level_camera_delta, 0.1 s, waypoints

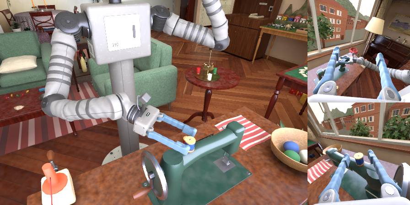R 98 395 399, 89 22 -41, -42 0 -91, 62. L 112 21 760, -42 13 -90, -91 -10 41, 124. Camera 1386, 0 55 84, 100 1 0

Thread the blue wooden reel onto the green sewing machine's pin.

R486482506
